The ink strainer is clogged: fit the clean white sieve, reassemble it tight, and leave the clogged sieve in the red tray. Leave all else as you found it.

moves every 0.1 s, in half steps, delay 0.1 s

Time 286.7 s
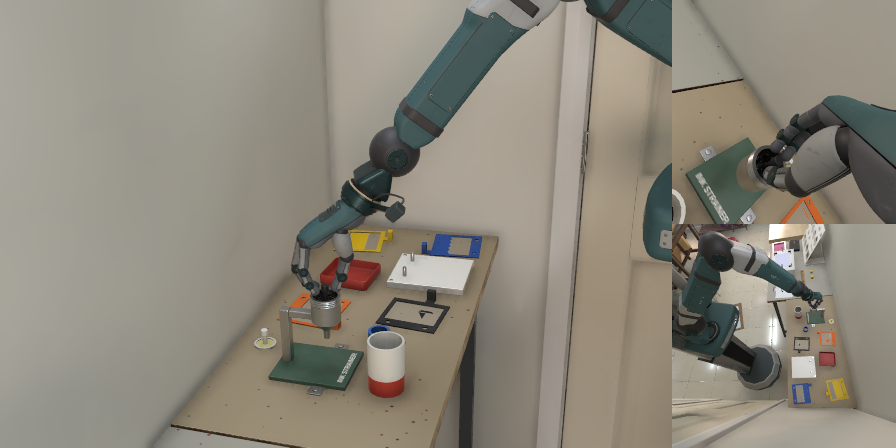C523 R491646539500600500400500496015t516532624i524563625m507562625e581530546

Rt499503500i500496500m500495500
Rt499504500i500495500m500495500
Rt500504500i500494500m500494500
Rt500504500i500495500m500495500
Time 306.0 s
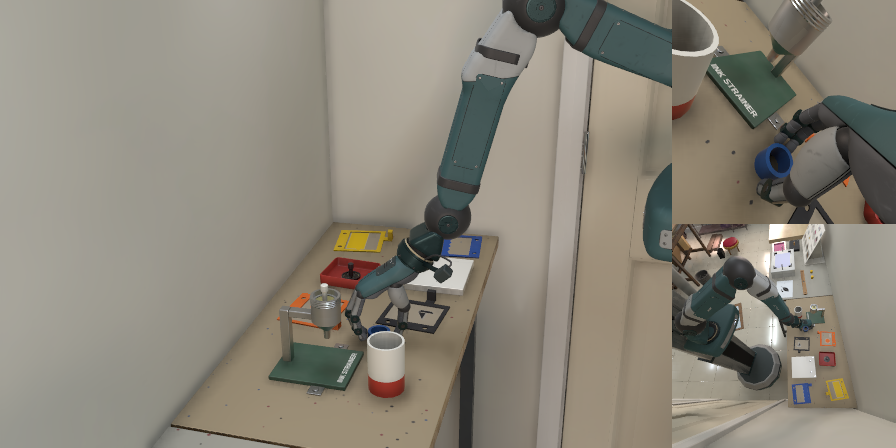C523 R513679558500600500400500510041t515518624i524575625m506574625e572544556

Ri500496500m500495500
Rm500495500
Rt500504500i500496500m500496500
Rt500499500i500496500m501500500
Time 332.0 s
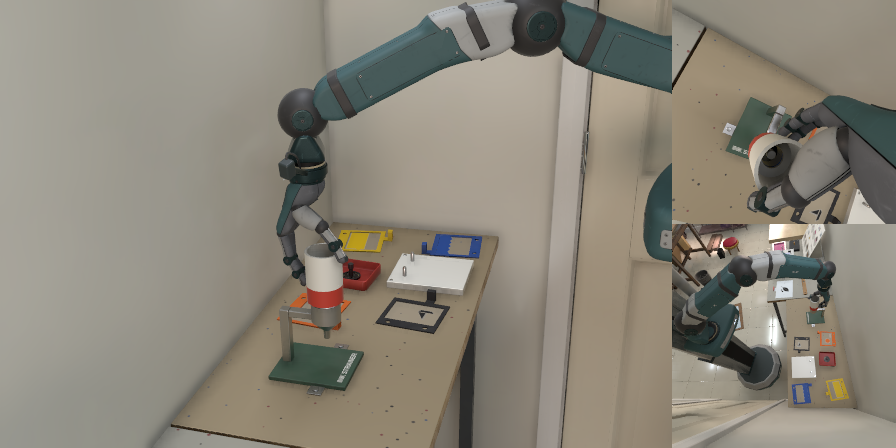C523 R490638539549580465435560546073t517503625i523592626m507591625e569549548

R510502511500616500500
R512502508500614500500
R513502506500614498500
R512502502500612498500
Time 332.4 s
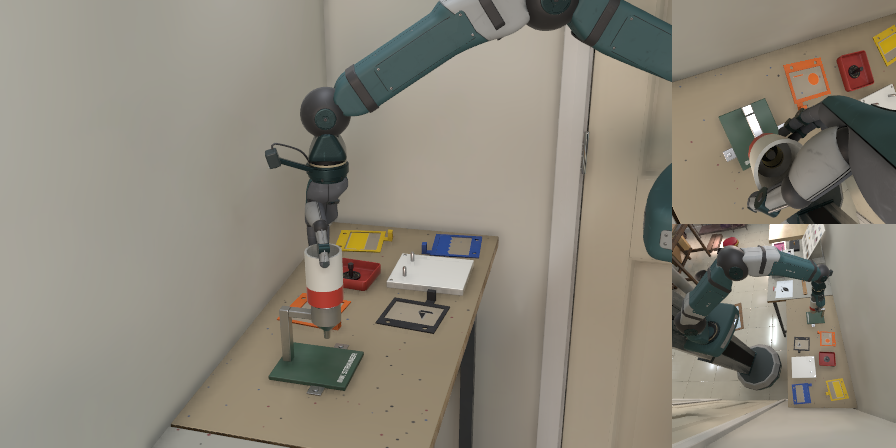C523 R491638540500580440498560580073t517503625i523591626m507591625e574540549

R512502500500608498500
R512502498500604498500
R510502498500586500500
R508502499500560500500
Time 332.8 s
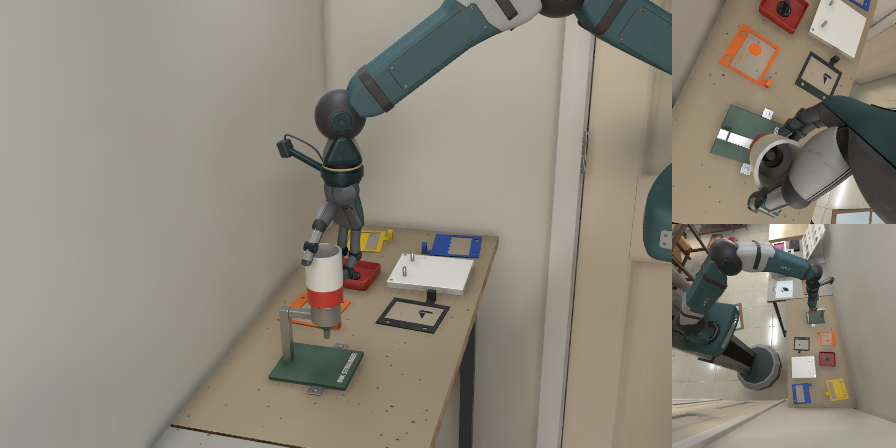C523 R491638540459580456554560559073t517503625i523591626m507591625e577536546

R506502501500536500500
hold
hold
hold
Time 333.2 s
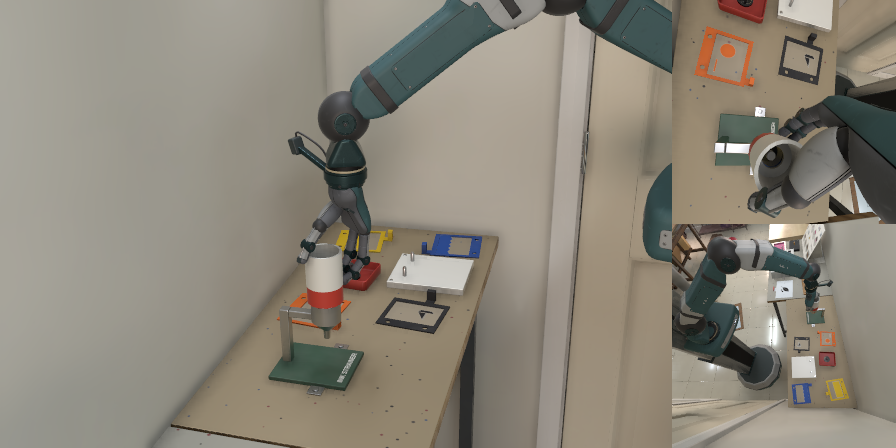C523 R491638540451580465565560546073t517503625i523591626m507591625e577535545

Rt500506500i500499500m500499500
Rt501500500i500501500m500500501
R503502504500502500500t500498500i500502500m500502500
R502502502t500497500i500504500m500504500
Ri500501500
hold
R500498502500494500500t500498501i500502500m500505500
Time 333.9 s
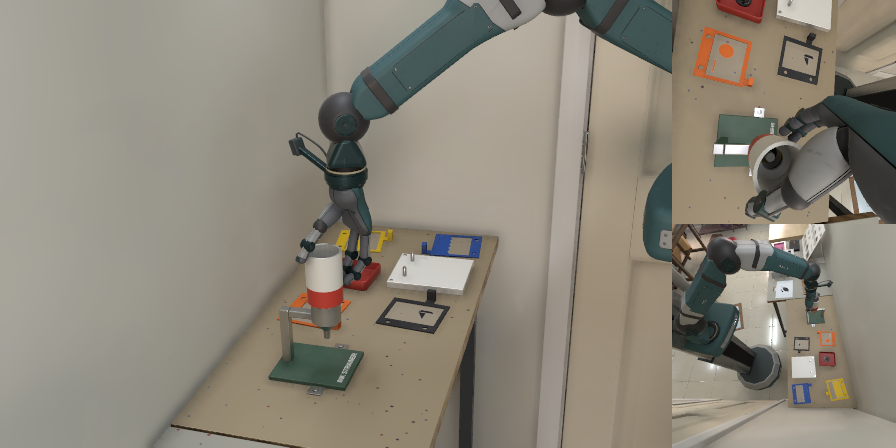C523 R492639540451580465565560546081t517498624i523594626m507594626e577535545

R498498502500480500500t499497501i500504500
R497498505500456500500
R493498505500428500500t499499499i500502499
R491498506500408500500
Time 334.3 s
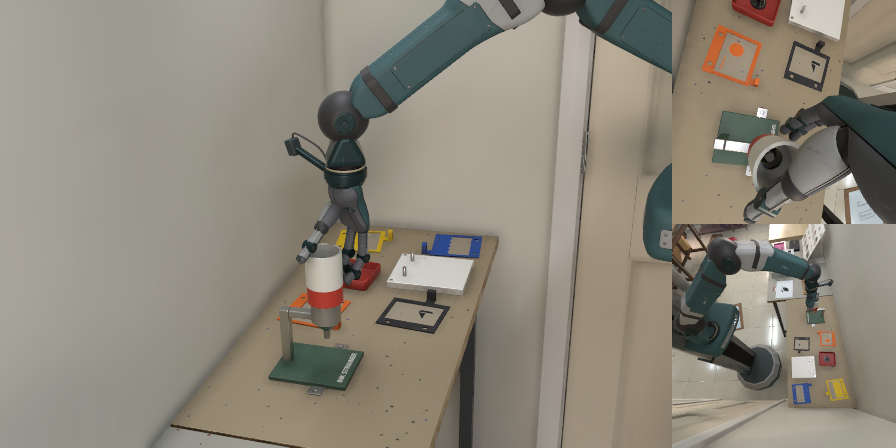C523 R492638540455580460560560553088t516495625i523597626m507598626e577535546

R489498506500398500500
R487498504500394500500
R488500500500392500500i500501500
R489500496500390500500
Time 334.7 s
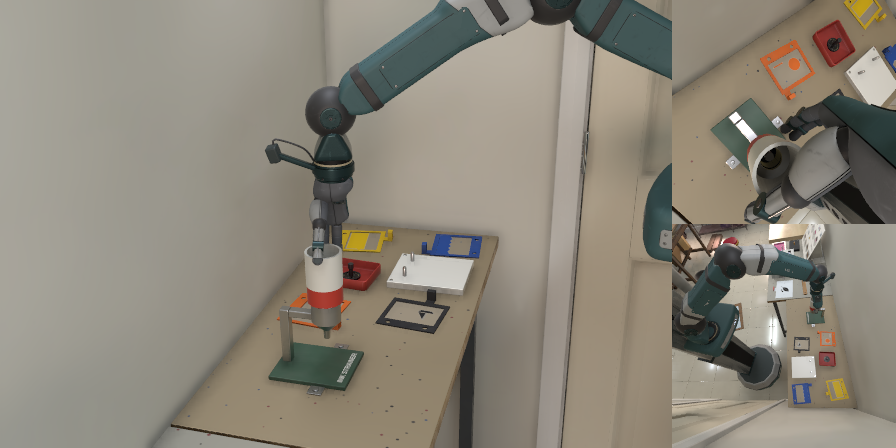C523 R491638540496580440506560580089t515494624i523598625m507599626e574539549

R489500494500388502500
R489500494500386502500
R492500491500384500500
R494500489500382500500
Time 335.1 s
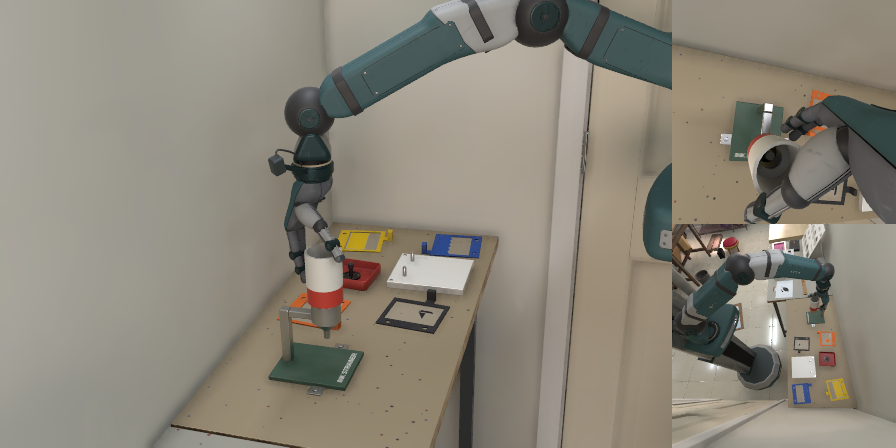C523 R490638540536580452452560564090t515494624i523599625m507599626e570547549

R496500487500382500500
R500500486500382500500
R502500488500382500500
R506500487500380500500
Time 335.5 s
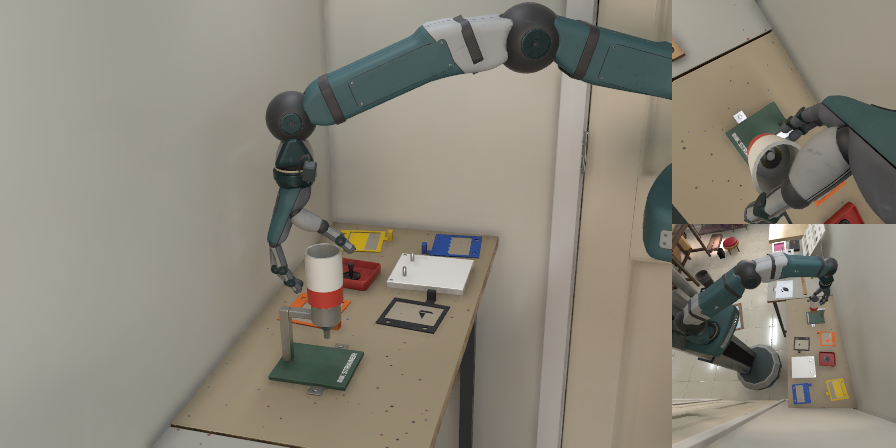C523 R490638539560580503420560496090t515494624i523599625m507599626e567555546

R508500488500380500500
R511500490500382500500
R511498494500382500500
R514498498500382500500
